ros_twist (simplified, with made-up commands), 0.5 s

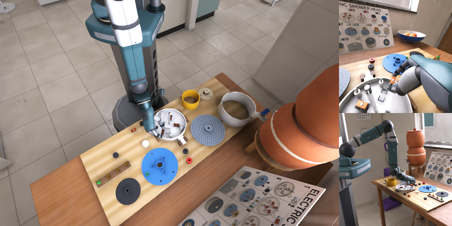R 438 327 69, 0 57 -82, 100 -1 -1, 11, tips 16 28 124, 17 63 125, 6 45 63. Base. Camera 732 419 748, -51 -10 -86, -23 97 2

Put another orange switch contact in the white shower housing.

twist: {linear: {x: -0.045, y: 0.024, z: -0.013}, angular: {x: 0.00, y: 0.01, z: 0.09}}
gripper: {position: 0.000}
thumb: {thumb_x: -0.001, thumb_y: -0.019, thumb_z: 0.006}
index: {index_x: -0.003, index_y: 0.017, index_z: 0.006}
middle: {middle_x: 0.000, middle_y: 0.000, middle_z: 0.000}
cmd_vel: {linear: {x: 0.000, y: 0.000}, angular: {z: 0.000}}
